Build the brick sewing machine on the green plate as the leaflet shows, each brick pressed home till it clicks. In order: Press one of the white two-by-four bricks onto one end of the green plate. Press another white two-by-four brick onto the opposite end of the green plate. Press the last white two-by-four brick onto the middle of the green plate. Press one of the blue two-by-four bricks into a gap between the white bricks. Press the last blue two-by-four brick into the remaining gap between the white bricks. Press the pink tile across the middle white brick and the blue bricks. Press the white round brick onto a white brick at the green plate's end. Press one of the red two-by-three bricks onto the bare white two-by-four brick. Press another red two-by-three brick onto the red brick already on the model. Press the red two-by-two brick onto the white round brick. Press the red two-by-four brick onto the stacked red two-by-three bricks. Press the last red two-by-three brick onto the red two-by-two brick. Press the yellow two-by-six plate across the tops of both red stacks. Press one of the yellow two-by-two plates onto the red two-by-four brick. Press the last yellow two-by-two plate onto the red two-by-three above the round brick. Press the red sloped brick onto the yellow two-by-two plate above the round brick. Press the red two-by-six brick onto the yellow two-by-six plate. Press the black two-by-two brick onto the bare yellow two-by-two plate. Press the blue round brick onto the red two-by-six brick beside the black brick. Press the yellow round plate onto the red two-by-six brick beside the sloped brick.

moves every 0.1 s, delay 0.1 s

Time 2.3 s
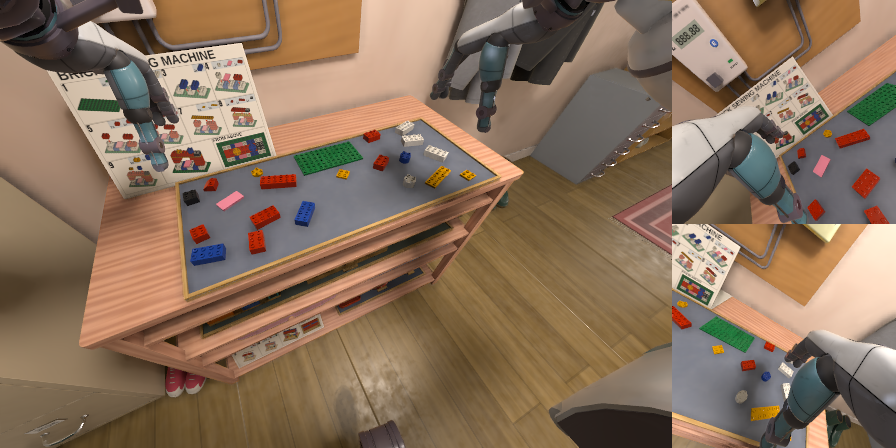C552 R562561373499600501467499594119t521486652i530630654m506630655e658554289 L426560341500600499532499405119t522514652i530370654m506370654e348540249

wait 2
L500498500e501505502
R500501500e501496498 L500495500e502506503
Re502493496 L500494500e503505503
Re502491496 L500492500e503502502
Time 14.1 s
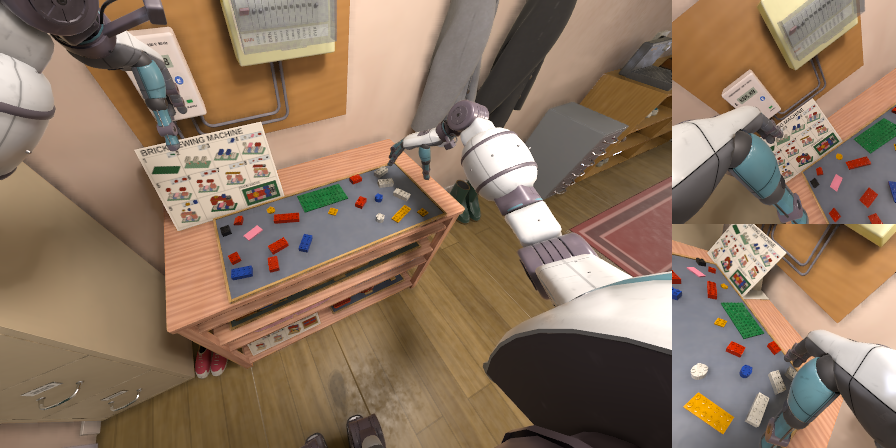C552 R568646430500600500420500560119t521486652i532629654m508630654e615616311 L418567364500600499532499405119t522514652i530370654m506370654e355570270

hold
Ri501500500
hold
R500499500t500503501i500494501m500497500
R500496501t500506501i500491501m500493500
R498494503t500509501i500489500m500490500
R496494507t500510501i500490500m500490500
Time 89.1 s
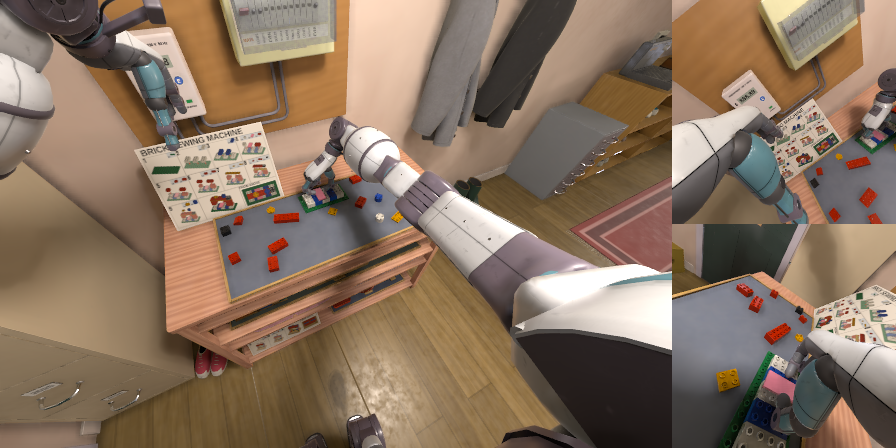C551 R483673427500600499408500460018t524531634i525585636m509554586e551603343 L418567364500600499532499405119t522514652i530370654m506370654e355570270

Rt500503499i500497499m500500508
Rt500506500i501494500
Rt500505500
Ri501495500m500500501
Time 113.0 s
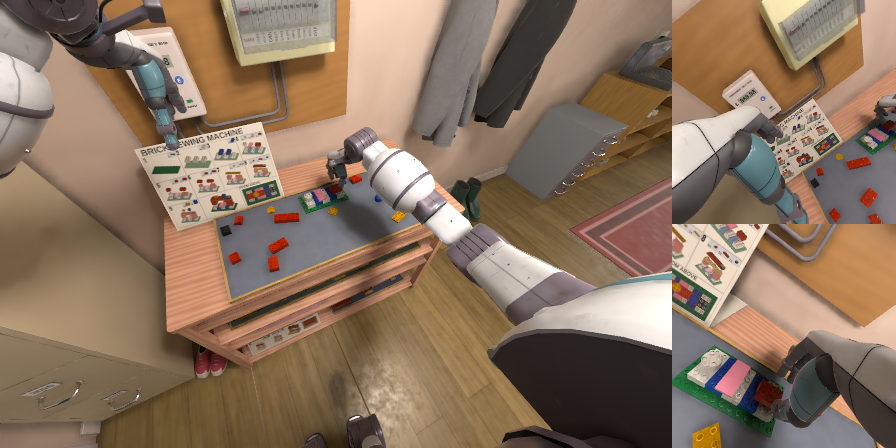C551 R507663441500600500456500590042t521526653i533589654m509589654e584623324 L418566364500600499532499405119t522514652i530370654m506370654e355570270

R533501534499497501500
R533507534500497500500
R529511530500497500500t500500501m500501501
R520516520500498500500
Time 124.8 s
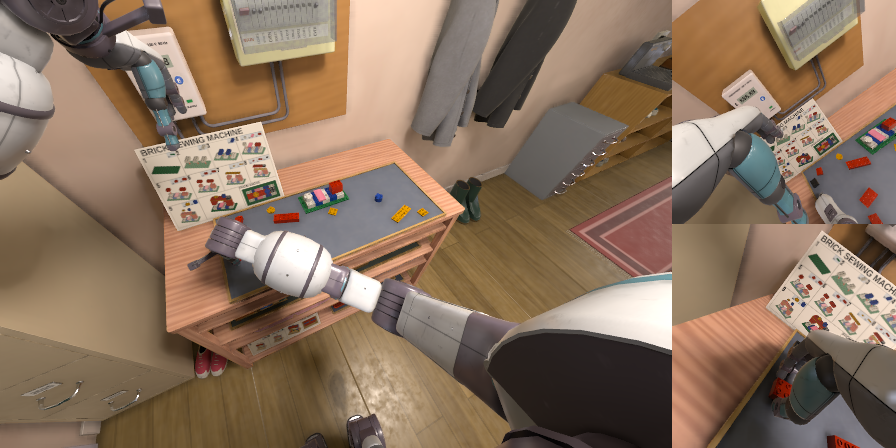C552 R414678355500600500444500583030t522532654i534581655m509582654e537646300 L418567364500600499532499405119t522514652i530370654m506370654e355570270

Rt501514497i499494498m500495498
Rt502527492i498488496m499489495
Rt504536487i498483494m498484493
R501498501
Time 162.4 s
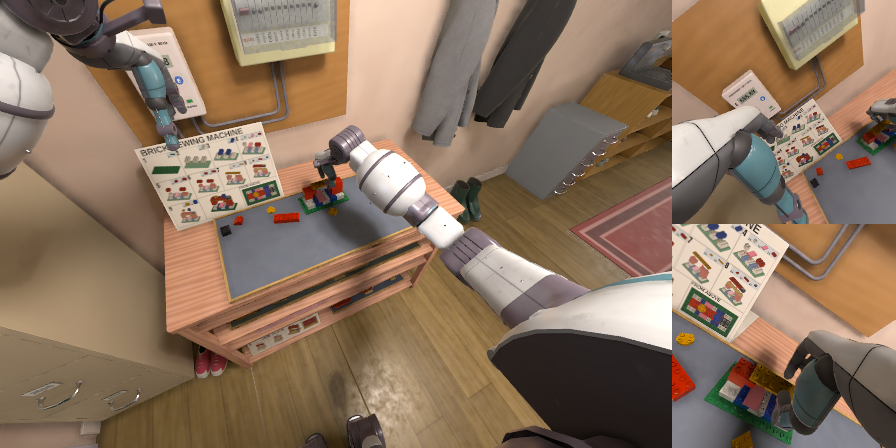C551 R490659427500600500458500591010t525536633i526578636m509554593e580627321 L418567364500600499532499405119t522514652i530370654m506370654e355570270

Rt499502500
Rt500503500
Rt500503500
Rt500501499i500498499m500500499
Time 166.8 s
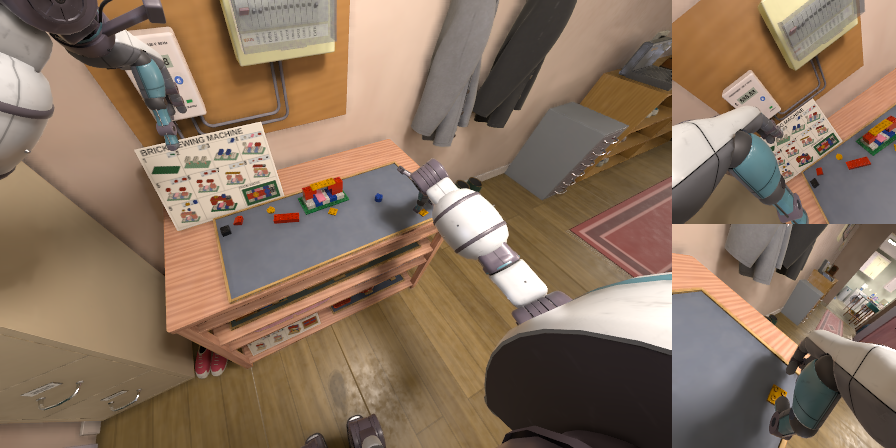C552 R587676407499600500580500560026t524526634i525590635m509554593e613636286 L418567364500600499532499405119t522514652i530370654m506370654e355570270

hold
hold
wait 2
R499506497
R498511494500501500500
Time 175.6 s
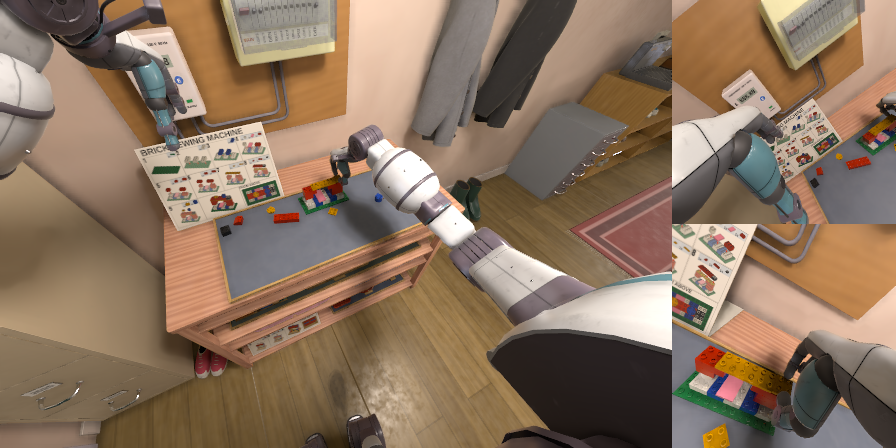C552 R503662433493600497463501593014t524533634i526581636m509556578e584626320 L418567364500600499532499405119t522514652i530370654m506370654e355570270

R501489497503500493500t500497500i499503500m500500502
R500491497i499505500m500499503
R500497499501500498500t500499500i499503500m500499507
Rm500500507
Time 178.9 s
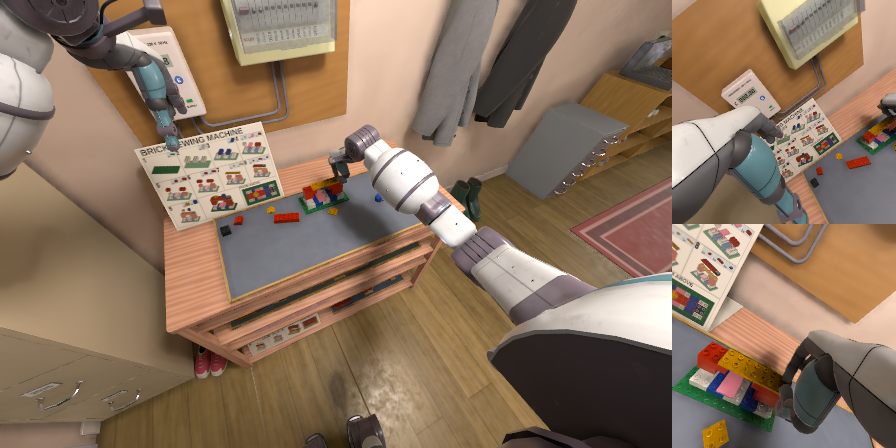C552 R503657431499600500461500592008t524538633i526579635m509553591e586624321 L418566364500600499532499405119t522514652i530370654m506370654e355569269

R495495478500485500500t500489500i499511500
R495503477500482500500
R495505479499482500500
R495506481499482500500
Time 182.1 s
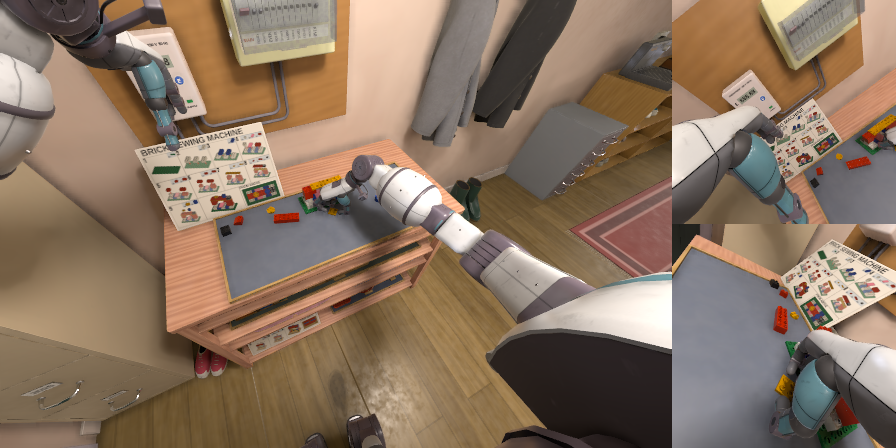C551 R496684409500600500402500519024t524528633i525589635m508554593e590625319 L418567364500600499532499405119t522514652i530370654m506370654e355570270

Rt500504500i501495501
Ri501495500
Ri501495500
Rt499502500i500495500
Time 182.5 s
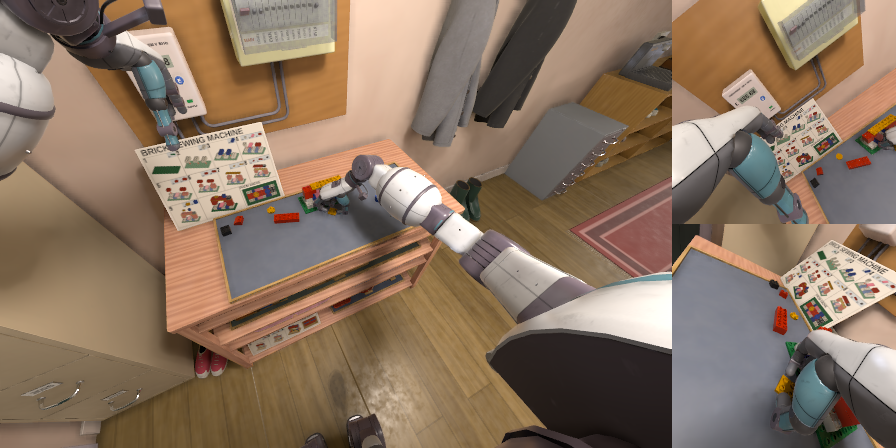C551 R496684409500600500402500519017t525532634i526585635m509554593e590625319 L418567364500600499532499405119t522514652i530370654m506370654e355570270

Ri500495500
Rt500499500i501495500
Rt500499499i500499500m500500499
Rt500502499i500498499m500500498
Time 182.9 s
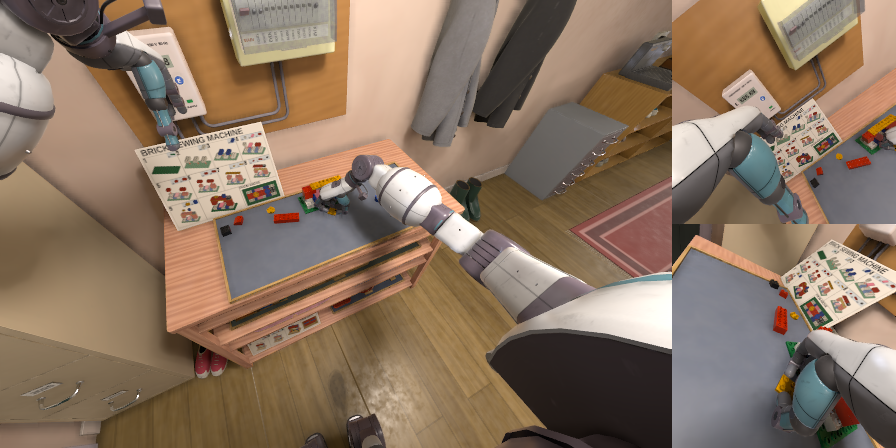C551 R496684409500600499402500519015t524533634i526581635m509554593e590625319 L418567364500600499532499405119t522514652i530370654m506370654e355570270

Rm500499496
Rt500503499i500497499m500499496
R501500500m500500496
R501497501m500500497
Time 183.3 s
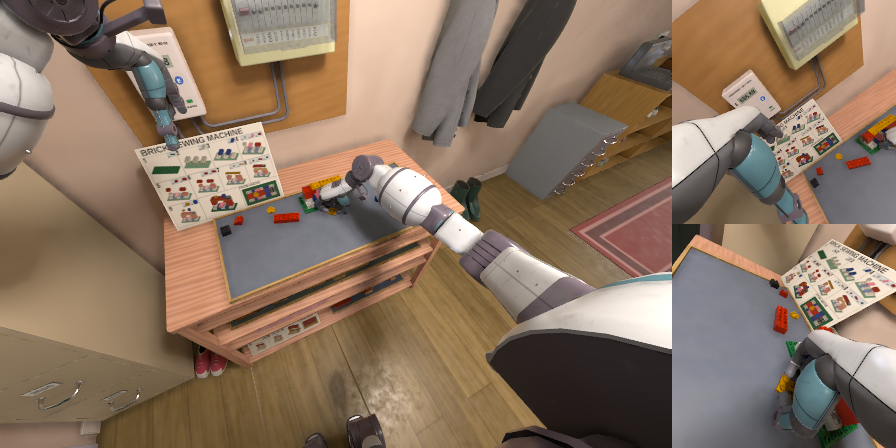C551 R496684409500600499402500519013t524534633i526581634m509554589e590625319 L418567364500600499532499405119t522514652i530370654m506370654e355570270

R501494501t500503499i500496499m500501497
R500491500
R499483499500502500500t501504499i501495499m500501497
R499475500500504500500
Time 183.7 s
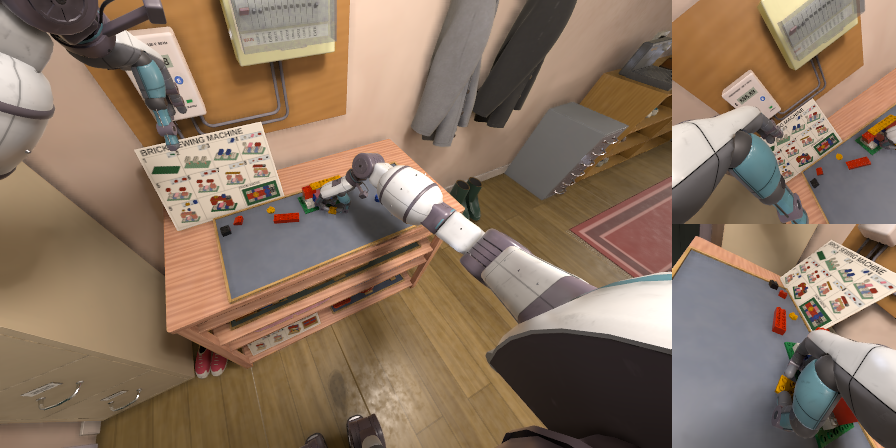C552 R496680409500600499402500520013t524534633i526580635m509555585e591624319 L418567364500600499532499405119t522514652i530370654m506370654e355570270

R498470501500510500500t500506498i501494498m500500497
R497470501500515500500
R495471502500518500500t500507497i501493497m500500497
R493471503500519500500
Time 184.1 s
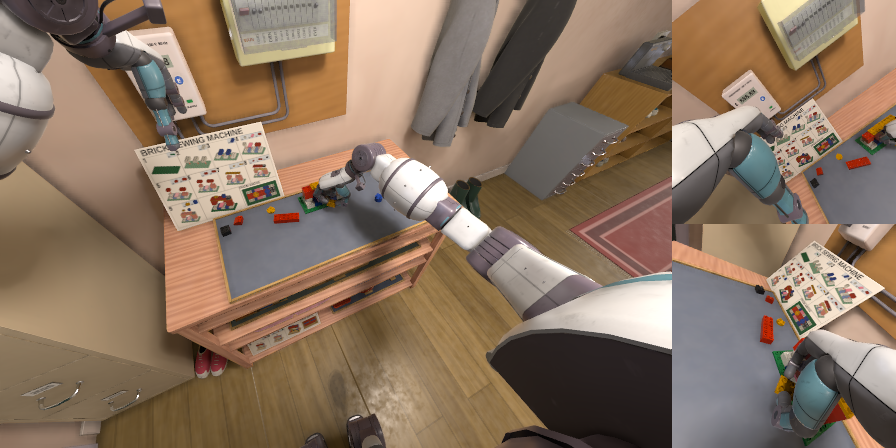C552 R496669409500600500407500535013t524534633i526580635m509555582e595623319 L418567364500600499532499405119t522514652i530370654m506370654e355570270

R489473504500518500500t501508497m500501497
R486476506500518500500
R482480508500518500500
R478484509500518500500
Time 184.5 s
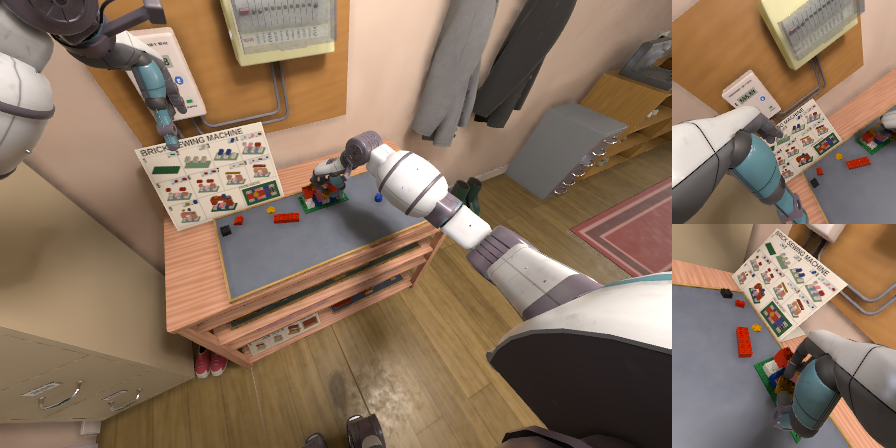C551 R490656412500600499422500562014t524534634i526580635m509556579e591623320 L418567364500600499532499405119t522514652i530370654m506370654e355570270

R475489510500518499500
R473494511501518499500
R472498511501519500500
R474503510501518500500
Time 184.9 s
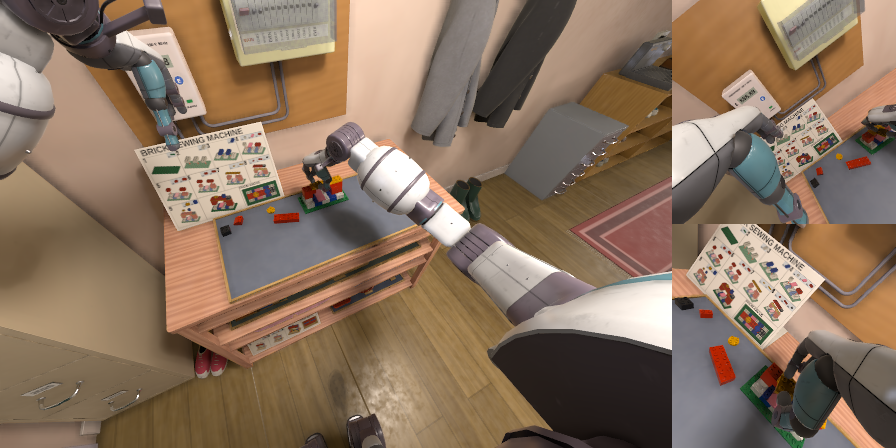C552 R480653416500600499439501579014t524534634i526580635m509556579e578625323 L418567364500600499532499405119t522514652i530370654m506370654e355570270

R480512508500513499500
R487517505500508499500
R495514503501504499500
hold
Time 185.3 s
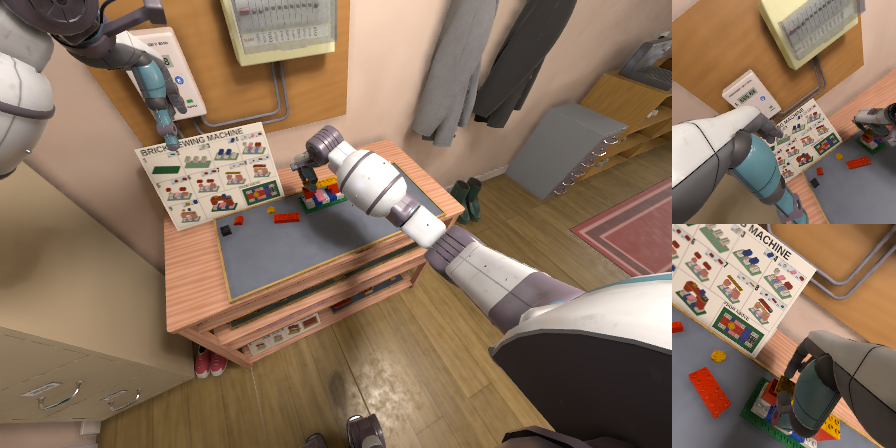C552 R473658419501600499454501589014t524534634i526580635m509556579e569628323 L418567364500600499532499405119t522514652i530370654m506370654e356570270

hold
hold
hold
hold
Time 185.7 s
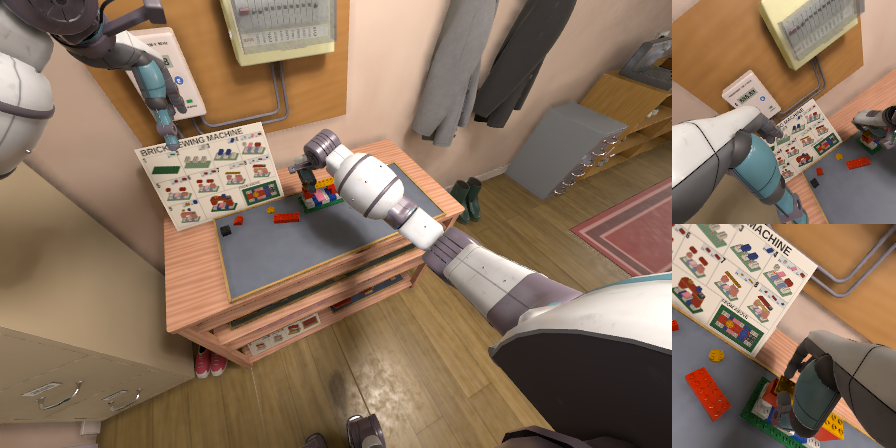C551 R473658419501600500454501589014t524534634i526580635m509556579e569628323 L418567364500600499532499405119t522514652i530370654m506370654e355570270

R499503502498500505500e504501498
R499506503497500509500
R501508503498501507500
R501507501
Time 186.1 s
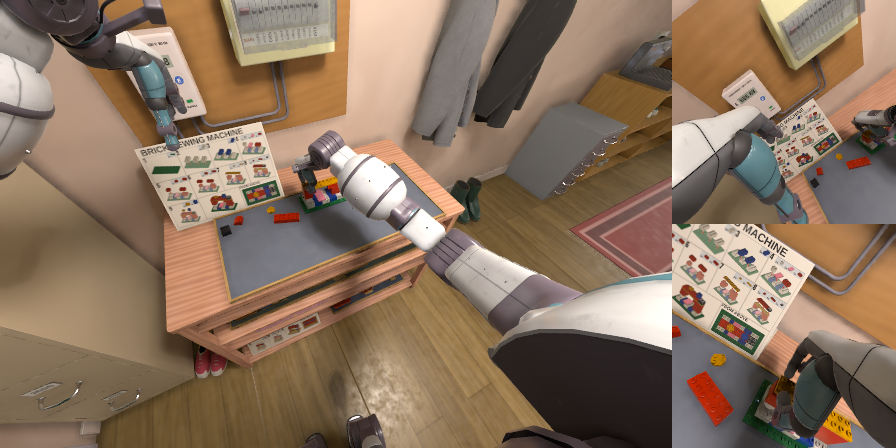C552 R472660420493600497455499589014t524534634i526580635m509556579e570629321 L418567364500600499532499405119t522514652i530370654m506370654e355570270

R500506499
hold
R500503500
R500503501
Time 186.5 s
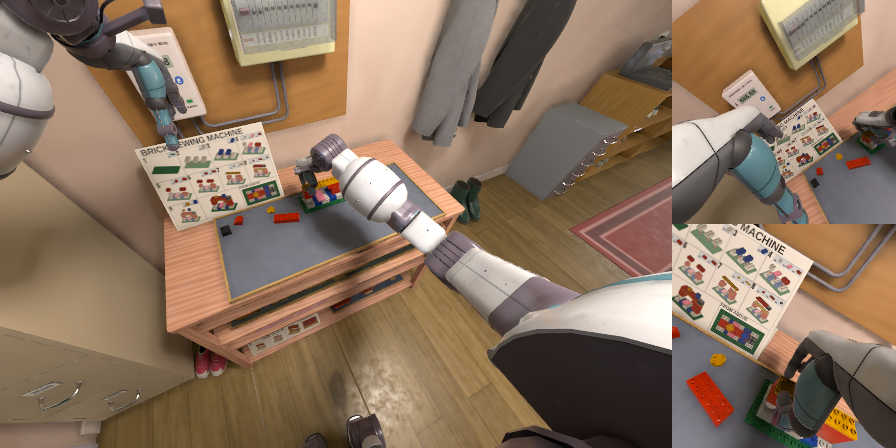C551 R472662420492600497455499589013t524534633i526580635m509556579e571630321 L418567364500600499532499405119t522514652i530370654m506370654e355570270

R499502501
hold
R500502500
R500503500
hold
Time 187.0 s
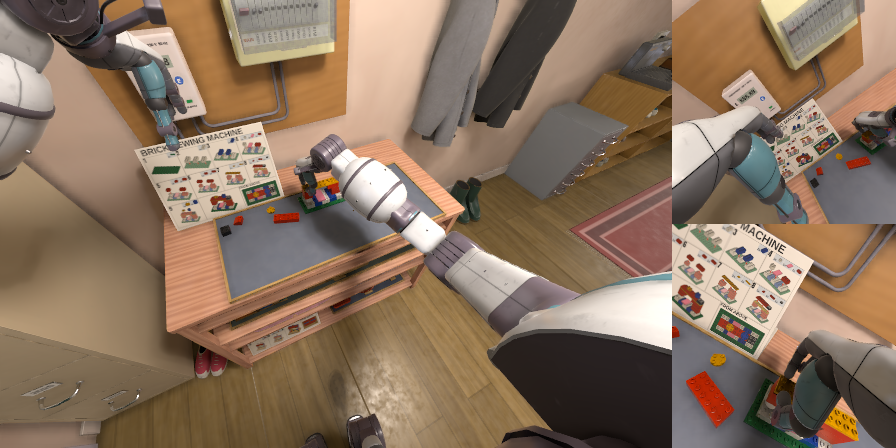C551 R472662420492600497455499589014t525534633i526580635m509556579e570630321 L418567364500600499532499405119t522514652i530370654m506370654e355570270

hold
R500501500500499500500t500504499i501496499
R500500500t499500500i500499500
R500499500t500499500i500501500
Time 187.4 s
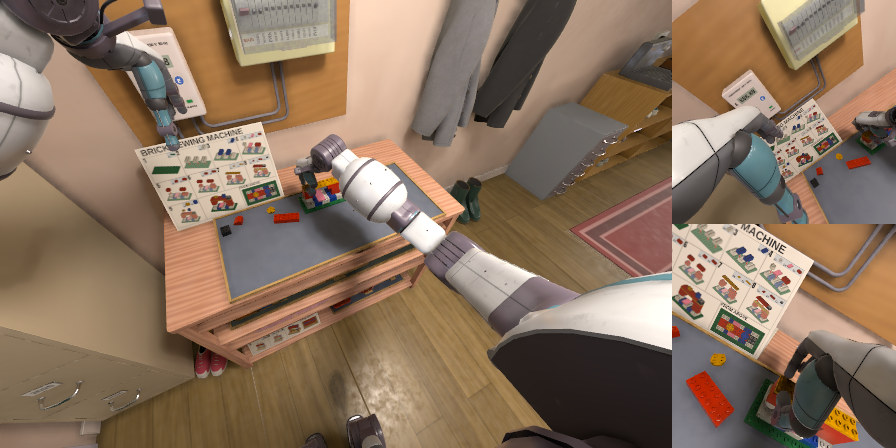C552 R472662420492600497454499589014t525534634i526580635m509556579e571630321 L418567364500600499532499405119t522514652i530370654m506370654e355570270

R500498500500500499500
R502493499502500496500t500498500i500502500
R504489499503500493500t500497500i500504500m500499505
R503491500502500494500t500498500m500498509
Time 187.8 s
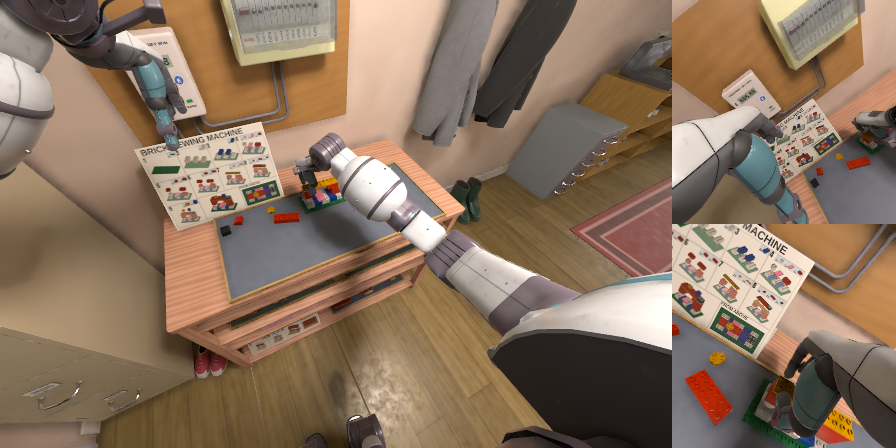C552 R473659420497600499454499589017t525532633i526583635m509555580e571628322 L418567364500600499532499405119t522514652i530370654m506370654e355570270

R501497500i499502500m500498509
Rm500500507
Rt500502500i500498500m500501506
Rt500505500i501495500
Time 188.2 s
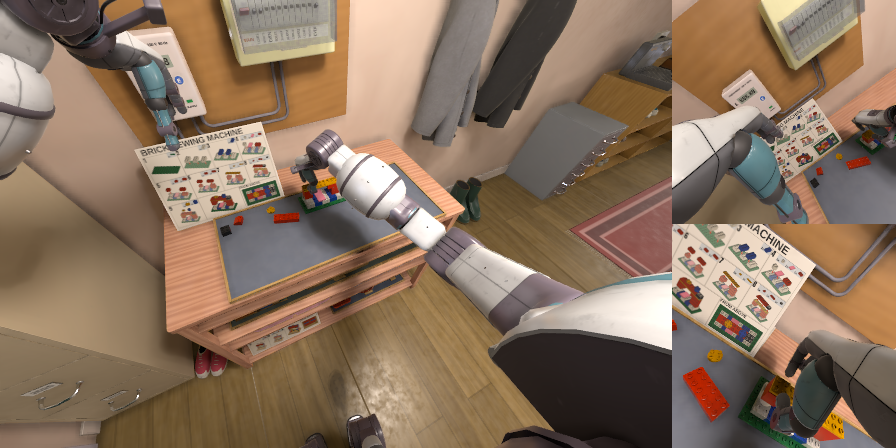C552 R474659420500600500454500589017t525532633i526583635m509554592e571628322 L418567364500600499532499405119t522514652i530370654m506370654e355570270

hold
Ri500495500
Rt499502500i500495500
hold
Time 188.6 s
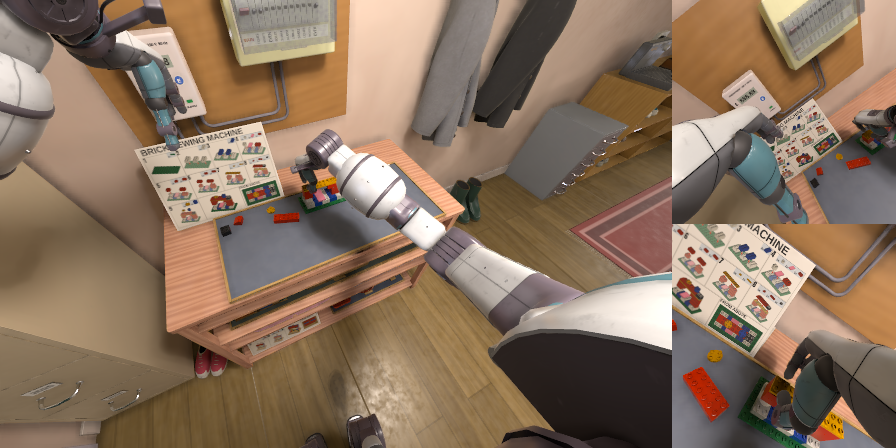C552 R474659420500600500454500589009t524536634i526577635m509555593e571628323 L418567364500600499532499405119t522514652i530370654m506370654e355570270

Rt499502500
Rt500503500
Rt500503500
Rt500500499i500499500
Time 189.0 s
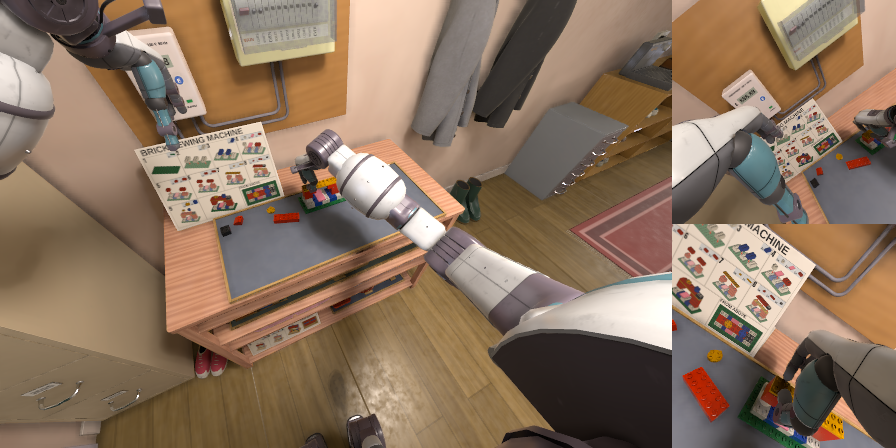C552 R474659420500600500454500589005t524539633i526576635m509555593e571628323 L418567364500600499532499405119t522514652i530370654m506370654e355570270

Rt501502499i501496499m500500498
R500502500t500502500i500498500m500499500
R500503500t500501500
R500505500t500504499i500498499m500500499
R500505500t500502500i500501500m500501500
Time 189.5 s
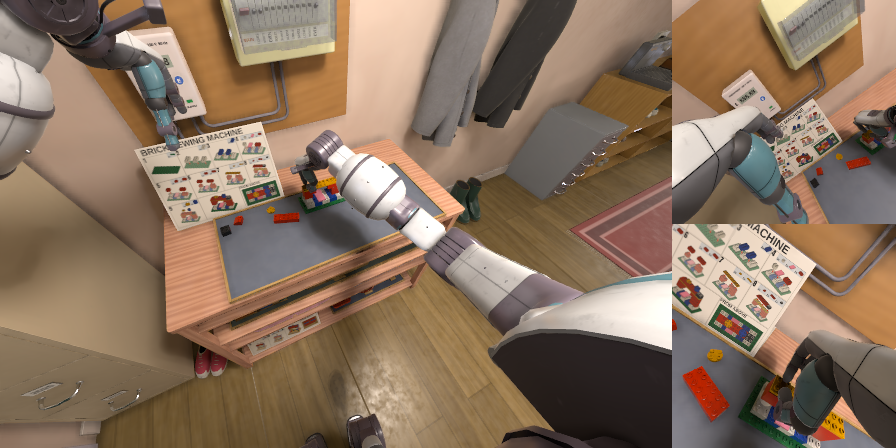C552 R474659420500600500454500589002t524541633i527573635m509554593e570628322 L418567364500600499532499405119t522514652i530370654m506370654e355570270

R500509500t500501500i500499500
R500512499t500500501i500502502m500500501
R500517499
R500518499
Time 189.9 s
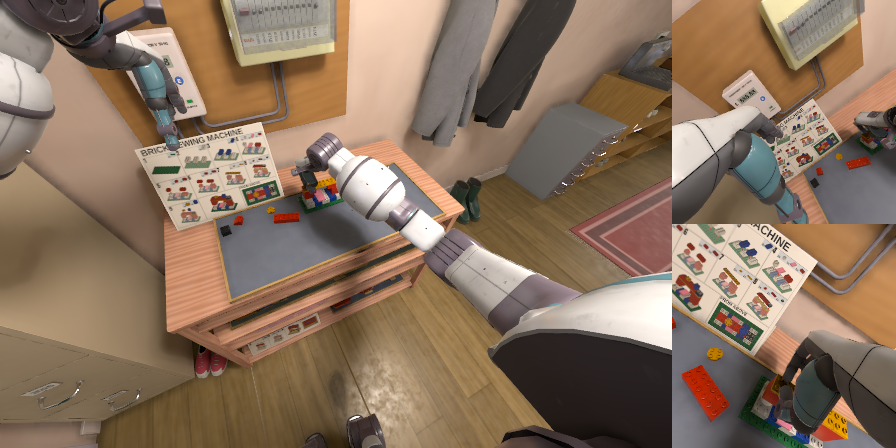C551 R473661421499600500454499589000t524543632i527572634m509555593e570629322 L418567365500600499532499405119t522514652i530370654m506370654e355570270

R500519499t500499502i499503503
Rt500500501i499501502
Rt501502500i500498501m500500497
Rt501505499i501496500m500499496
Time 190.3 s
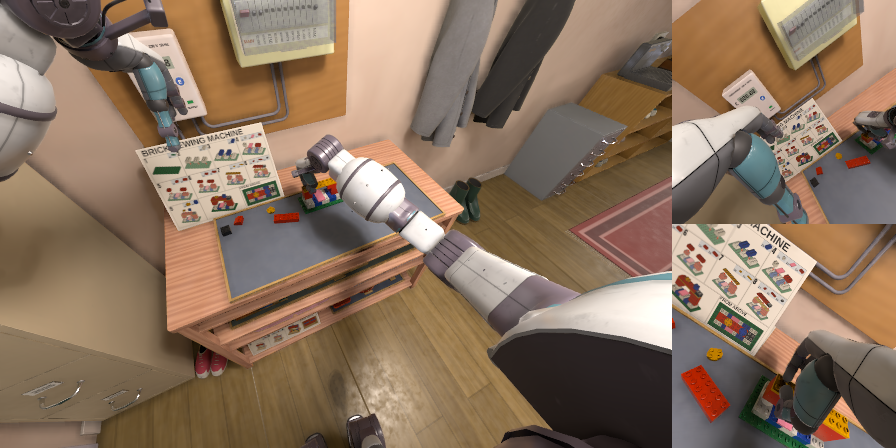C551 R473662421498600501455498589000t524544631i527572632m509554593e570629323 L418567365500600499532499405119t522514652i530370654m506370654e355570271

R500516499t501504500m500500497
R501507499t500500501i499501502m500500499
R500497498t500493503i499506504m500500502
R500489499t500489504i498509504m500500504
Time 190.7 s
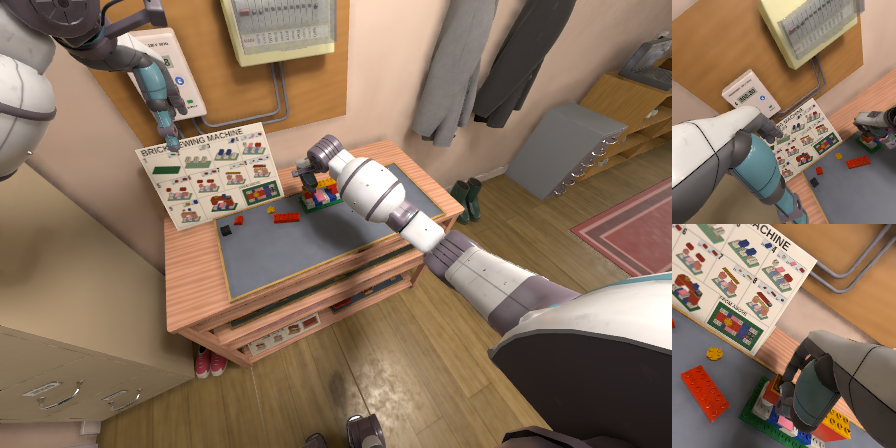C551 R474661420499600500454500589000t524546631i528571632m509554590e570629322 L418567364500600499532499405119t522514652i530370654m506370654e355570270

R500482500i499510504m500500503
R501478500i499505501
R501479499
R500487500
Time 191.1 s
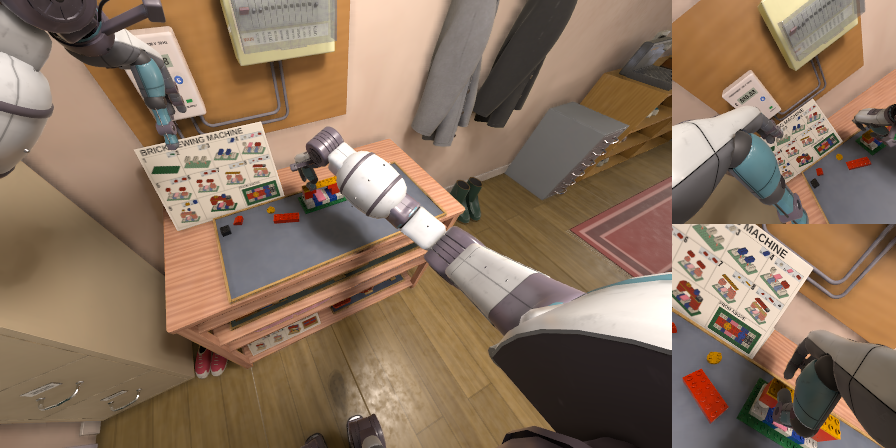C551 R474653420499600500454500589009t525537633i526580635m509554593e571627324 L418566364500600499532499405119t522514652i530370654m506370654e355570270

R499496501
hold
R500501500
hold
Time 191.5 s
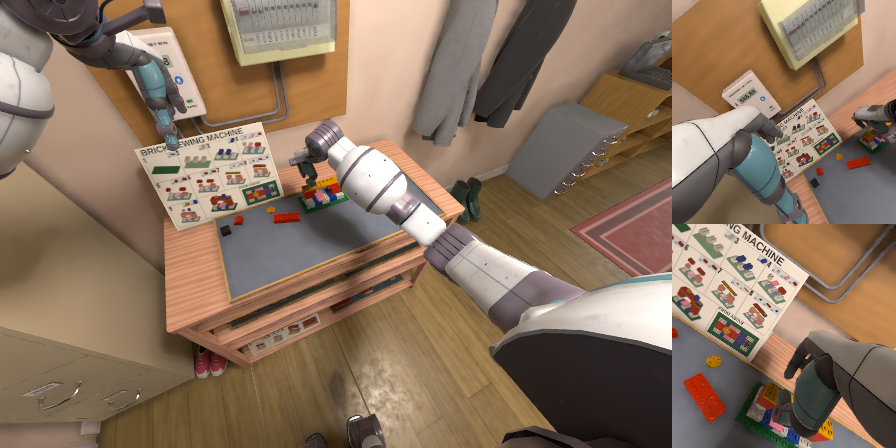C552 R474652420500600500454500589009t525537633i526580635m509554593e570626324 L418567364500600499532499405119t522514652i530370654m506370654e355570270

Rt500496505i499505507
Rt500483516i497520517
Rt501469520i496538518
Rt498459512i497537509
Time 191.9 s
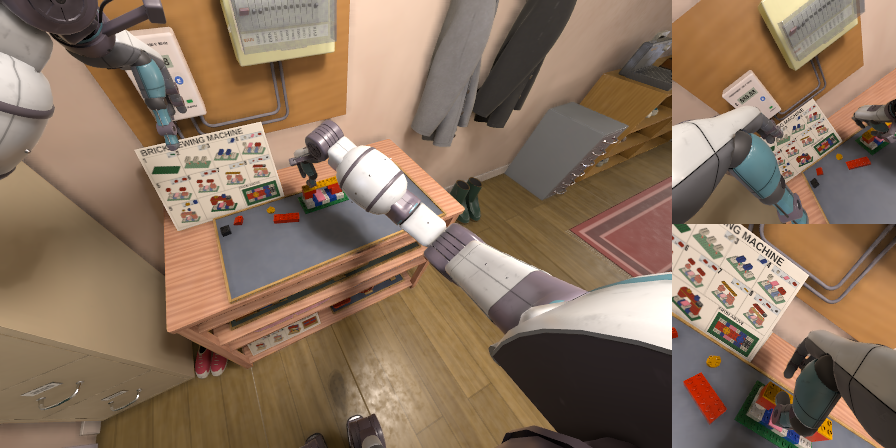C552 R474652420500600500454500589038t525520649i522603653m509554593e570626324 L418567364500600499532499405119t522514652i530370654m506370654e355570270

Rt498467503i499527500
Rt497481498
Rt498492498
hold
